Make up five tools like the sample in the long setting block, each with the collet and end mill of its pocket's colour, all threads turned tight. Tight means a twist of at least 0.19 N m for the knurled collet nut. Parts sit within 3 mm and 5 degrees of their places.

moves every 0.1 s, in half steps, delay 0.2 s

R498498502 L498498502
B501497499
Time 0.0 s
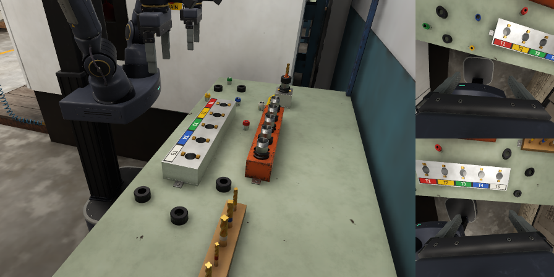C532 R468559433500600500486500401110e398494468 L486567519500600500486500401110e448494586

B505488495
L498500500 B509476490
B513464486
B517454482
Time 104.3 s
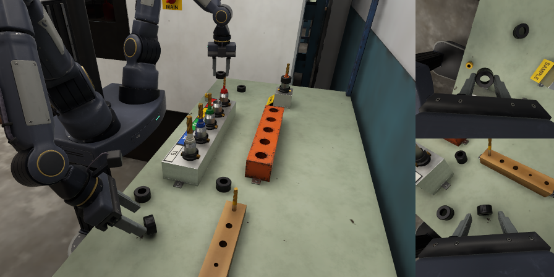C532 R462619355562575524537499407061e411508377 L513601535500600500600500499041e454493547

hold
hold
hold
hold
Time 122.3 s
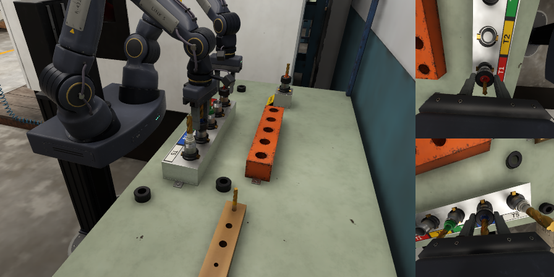C532 R494603431500600500434500425041e435498454 L515602494500600500415500553041e473499543

R500504498500626498500 L498502498500626500500
R500502498500624498500 L496502499500624500500
R500502498500624498500e516546566 L496502499500624500500
R499504496500616498510 L496502499500616500510
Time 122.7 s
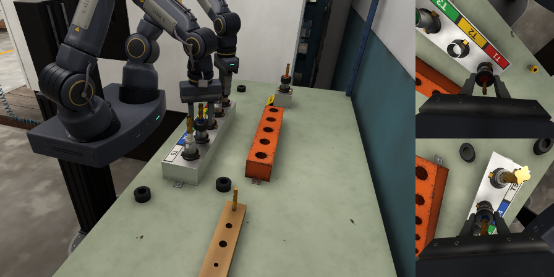C532 R494603431500600500400500504041e437504467 L515602493500600500488500599041e476501546

R499504496498574498500 L496502501500574500500
R499504496498528498500 L496502501500528500500
hold
hold
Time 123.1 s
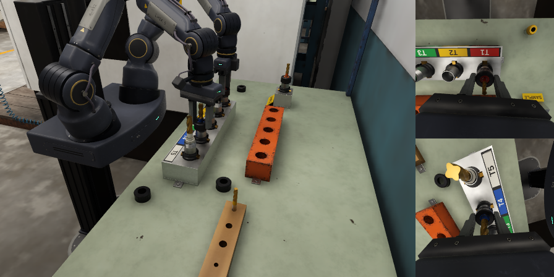C532 R494603431500600499417500555041e439510475 L514603494500600500542500591051e477502548

R498500500
R498498500500492498500 L498496498502492500500
R498498500500452500500 L498498498502452500500
R498498498500406500500 L498498498500406500500
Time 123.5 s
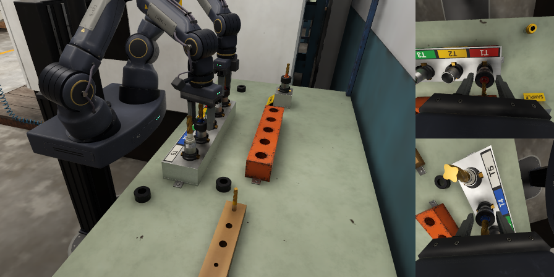C532 R495603431500600499416501554051e439510475 L514603494500600500540500592051e477502548

R498498498500382500500e489462445 L498498498500382500500
R496498499500380502500 L498498498500380500500
R498498500500378502500 L498500500500378500500
R498498500500376500500 L498498500500376500500
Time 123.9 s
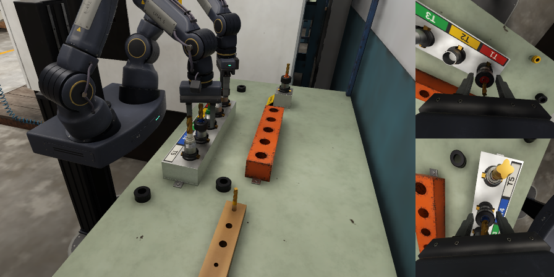C532 R494603431500600499402500481051e437503465 L514603494499600500466500594051e475501545

R498500498500376500500e492476440 L498498498502376500500
R498500498498376500500 L498498498502376500500
R498500500498376500500 L498500498500374500500
R498498500500376500500 L498500500500376500500
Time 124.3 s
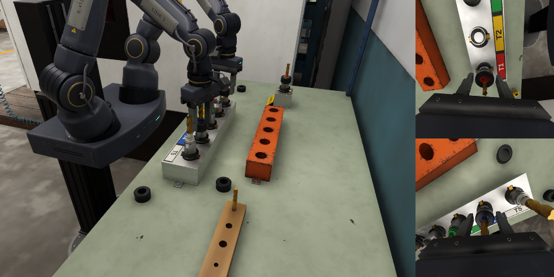C532 R494603431500600499454499411051e435497451 L514603493500600500405500532051e473499542

R498498498500380502500e500488443 L498498500502378500500
R498498498500380502500 L498498500502380500500
R498500500498378500500 L498500500500378500500
R498500500500378500500e498498453 L498500500500376500500
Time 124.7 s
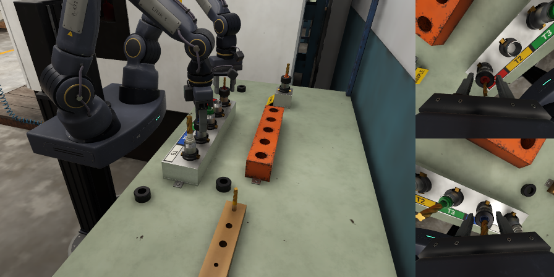C532 R494603431500600499540499409051e434494438 L515603494500600500416500446051e471497539

R496498501500378500500 L498498498500376500500
R498498500500380500500 L498498498500380500500
R498498498498380500500 L498498500500380500500
R498500498498380500500e505502466 L498500500502380500500
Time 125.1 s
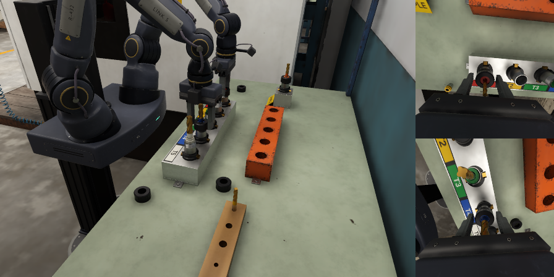C532 R494603431501600500597499475051e434494428 L515603493499600500491500400051e469496536

R496500501500380502500 L498500500502378500500
R496500501500376502500 L498498500500376500500
R498498500500378500500 L498498500500378498500
R498498500500386500500 L498498500500386498500
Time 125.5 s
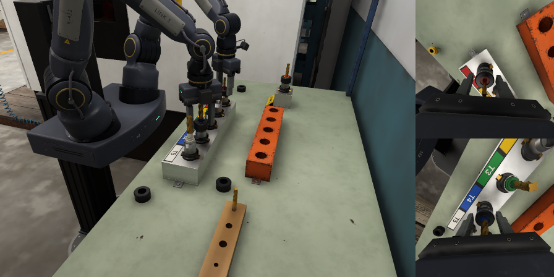C532 R494603431500600499580500560051e435495420 L515603494499600500572501430051e467495532

R498498500500426500500e501504487 L496500501500426500500
L498500500500474500500
hold
L498498500
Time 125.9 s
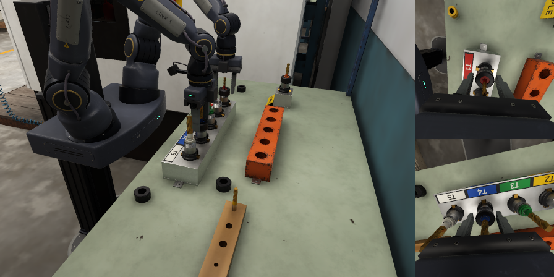C532 R494603430500600499537501593051e435495416 L514603494500600500597500478051e466494529

R498500500500500500460 L498498500500500500460
R498500500500500500460 L498498500500500500460
R498498500500500500460 L498498500500500500460
R498498500500500500460 L498498500500500500460
R498498500500508500490 L498498500500508500490
